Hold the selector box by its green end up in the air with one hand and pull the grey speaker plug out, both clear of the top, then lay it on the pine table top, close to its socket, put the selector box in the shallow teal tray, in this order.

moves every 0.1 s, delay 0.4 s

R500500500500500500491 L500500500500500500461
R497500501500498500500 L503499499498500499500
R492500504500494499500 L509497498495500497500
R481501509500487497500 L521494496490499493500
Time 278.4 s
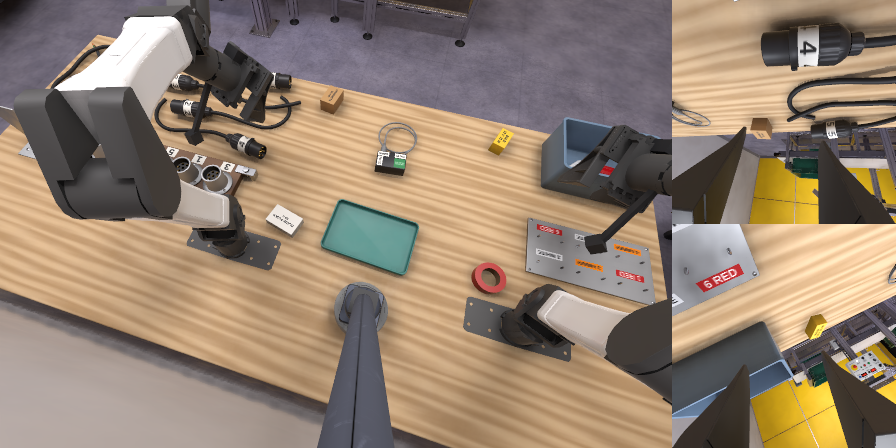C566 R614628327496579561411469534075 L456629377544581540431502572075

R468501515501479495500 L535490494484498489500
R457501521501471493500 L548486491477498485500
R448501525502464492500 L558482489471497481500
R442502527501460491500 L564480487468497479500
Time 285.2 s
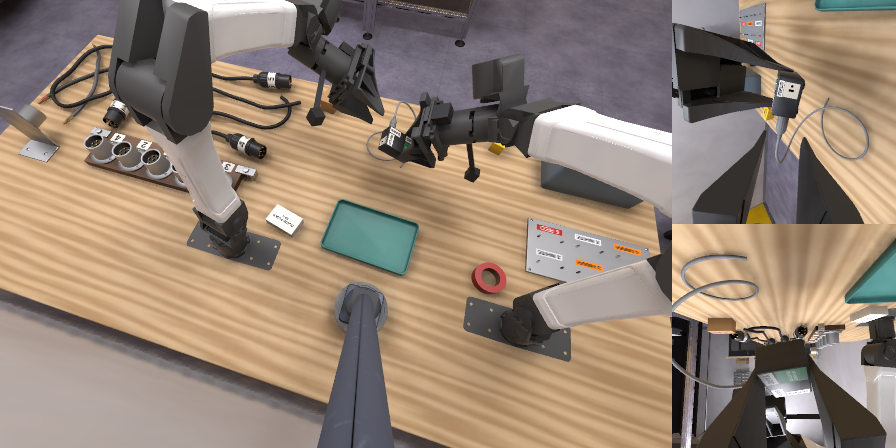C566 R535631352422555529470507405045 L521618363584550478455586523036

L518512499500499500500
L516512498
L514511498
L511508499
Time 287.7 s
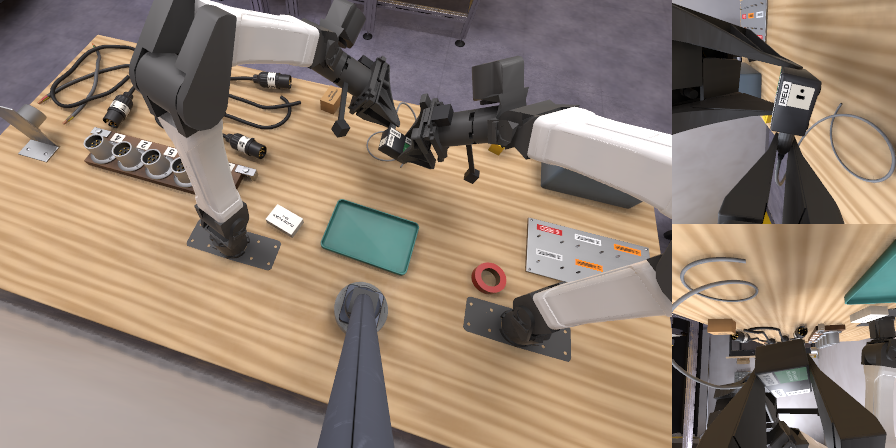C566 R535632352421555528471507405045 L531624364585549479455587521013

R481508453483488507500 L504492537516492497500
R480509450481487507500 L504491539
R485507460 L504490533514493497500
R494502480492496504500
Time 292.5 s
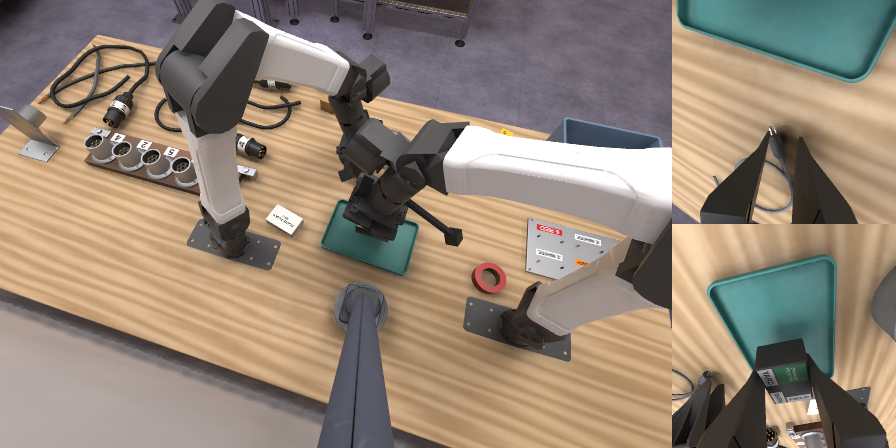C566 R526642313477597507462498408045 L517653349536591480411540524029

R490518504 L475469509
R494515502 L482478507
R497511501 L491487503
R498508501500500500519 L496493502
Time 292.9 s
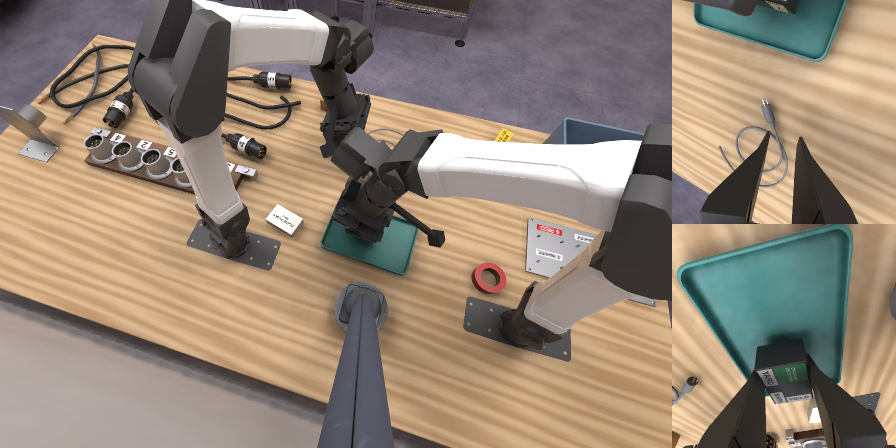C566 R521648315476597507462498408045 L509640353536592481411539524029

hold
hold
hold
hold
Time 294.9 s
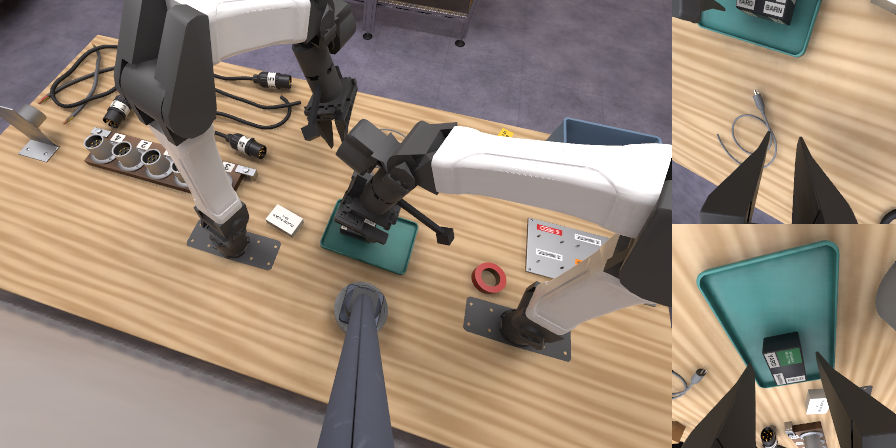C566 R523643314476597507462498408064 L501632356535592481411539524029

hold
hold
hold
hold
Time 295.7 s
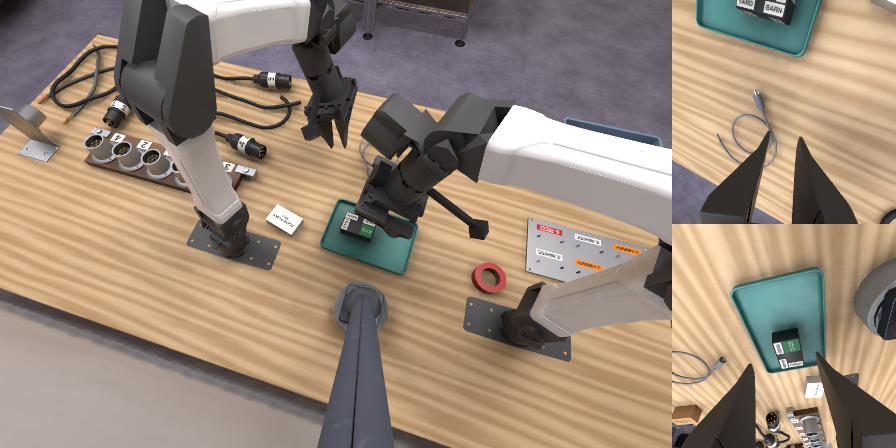C566 R532630311477597507462498408064 L501632356535592481411539524029

hold
hold
hold
hold
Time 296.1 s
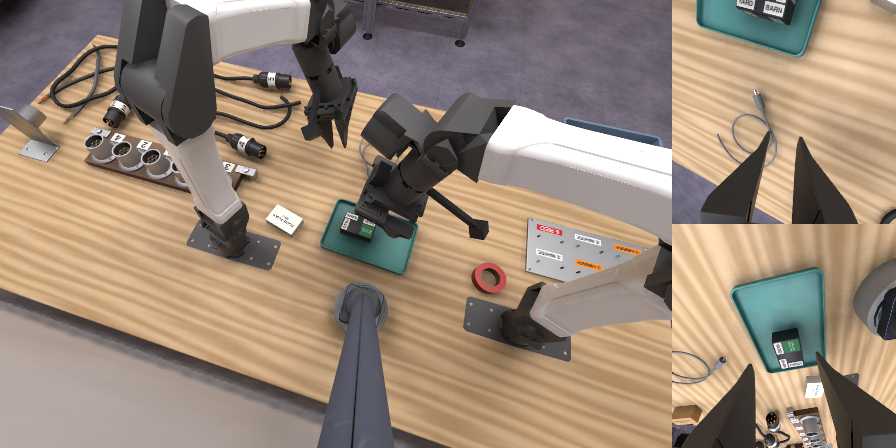C566 R532630311477597507462498408064 L501632356535592481411539524029

done
